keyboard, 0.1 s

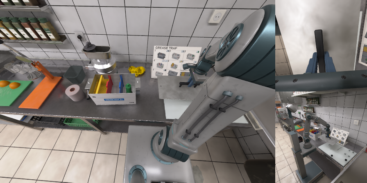R 347 477 405, 1 100 6, 4 -6 100, 16. Base. Head 3 54. Camera 706, 0 81 58, 100 0 0

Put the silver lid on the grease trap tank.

> a23 r8 w3 x16
